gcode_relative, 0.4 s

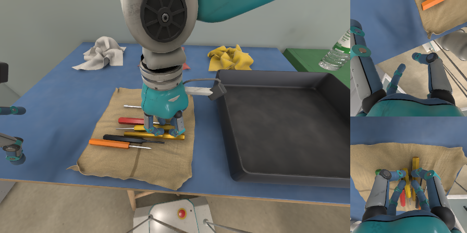R 322 -19 27, -1 -1 -100, -52 85 0, 20, tips 0 -17 122, 17 0 123, 0 17 123, -17 0 123. L 259 238 78, 0 -1 -100, 13 -99 0, 24, tips 0 19 123, 96 0 108, 0 -19 124, -96 0 109. Base. Head -9 52. Camera 151 -11 278, 61 -9 -79, -15 -99 0

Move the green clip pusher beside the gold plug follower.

T1 G91 G1 X0.0 Y0.0 Z0.0 A0.0 B0.0 C0.0 S28.0
T1 M100 (thumb) 0.0 -2.8 0.7
T1 M100 (index) 2.7 0.0 0.0
T1 M100 (middle) 0.0 2.7 0.1
T1 M100 (ring) -1.9 0.0 0.1
T2 G91 G1 X0.0 Y0.0 Z0.0 A0.0 B0.0 C0.0 S24.3
